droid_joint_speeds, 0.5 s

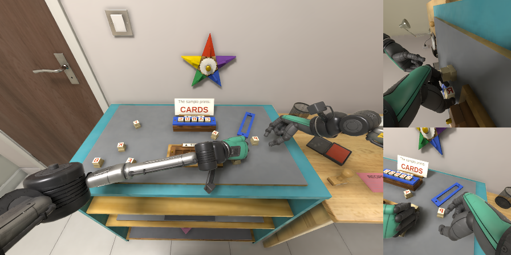R joints 34 77 -35 111 -97 42 -145, 508 -267 83, -2 49 -87, 100 1 -2, 17, tips 15 24 125, 15 69 126, 6 44 75, -10 40 66, -22 39 60. L joints 60 19 -80 99 14 -41 -19, 513 -144 26, 80 -6 -60, 8 100 0, 17, tips 15 -24 125, 15 -69 125, 6 -43 74, -10 -40 66, -22 -39 60. Torso joints 237. Base. Head 1 36. Camera 145 2 473, 73 2 -69, 2 -100 0

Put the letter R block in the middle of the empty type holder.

[0.00, 0.00, 0.00, 0.00, 0.00, 0.00, 0.00, 0.82, 0.000, 0.000, 0.000, 0.000, 0.000, 0.000, 0.000, 0.000, 0.000, 0.000, 0.000, 0.000, 0.000, 0.000, 0.000, 0.00, 0.00, 0.00, 0.00, 0.00, 0.00, 0.00, 1.00, 0.002, -0.022, -0.003, 0.002, 0.019, -0.003, 0.000, 0.000, -0.003, 0.000, 0.000, -0.002, 0.001, 0.000, -0.002, 0.000, 0.000, 0.000, 0.000, 0.00, 0.00]
